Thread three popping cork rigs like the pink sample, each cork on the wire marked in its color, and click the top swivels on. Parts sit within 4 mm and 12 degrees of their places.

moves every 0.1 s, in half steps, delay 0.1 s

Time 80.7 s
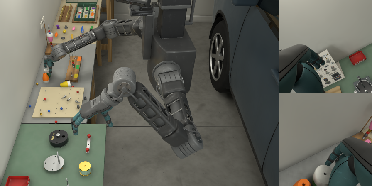C540 R364831692479597487448500585037t515511625i515582625m507543574r490540566e470759707 L470709452501600501599499516096t515512623i521394624m504394625r487393622e553728453

Rt500507500i500495500
Rt500505500i500495500
Ri500495500
Rt500504500i500495500
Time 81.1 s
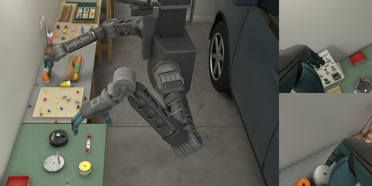C540 R364831692479597487448500585026t515519625i515576626m507543574r490540566e470759707 L470709452501600501599499516096t515512623i521394624m504394625r487393622e553728453

Rt500505500i500495500
Rt500504499i500497499
Rt500508498i501493498m500500497r500500497
Rt500507498
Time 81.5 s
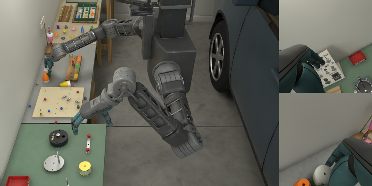C540 R364831692479597487448500585022t515521625i515573626m507543574r490540566e470759707 L470709452501600501599499516096t515512623i521394624m504394625r487393622e553728453

Rt501508499i501492499m500500497r500500497
Rm500500497r500500497
Rm500500497
Rm500500497r500500497
